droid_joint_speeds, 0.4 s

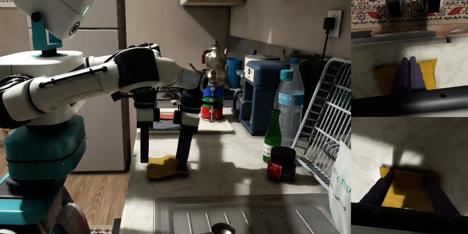R joints 108 14 -112 82 -62 80 60, 456 -47 21, -16 0 -99, 1 -100 0, 76. L joints 101 6 -94 101 102 -85 98, 342 -48 34, -3 0 -100, -6 100 0, 6. Torso joints 333. Base. Camera 389 -973 446, 5 96 -29, 100 -5 0

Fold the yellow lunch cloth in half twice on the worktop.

[0.00, 0.00, 0.00, 0.00, 0.00, 0.00, 0.00, 0.40, -0.03, -0.01, -0.03, 0.00, -0.03, 0.03, 0.01, 0.94, 0.000, 0.000, 0.000, 0.000]
